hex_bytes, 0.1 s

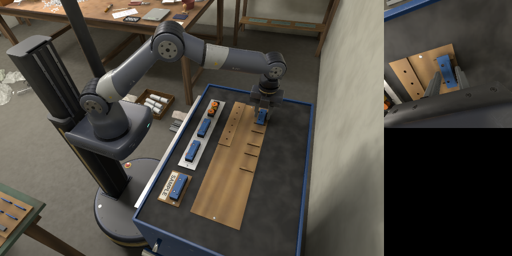R 232 658 646, 0 100 0, 93 0 -37, 36. Base. Camera 678, -5 74 67, 100 7 0

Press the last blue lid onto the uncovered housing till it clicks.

7FC7FD8007F57FA80EACE800800800
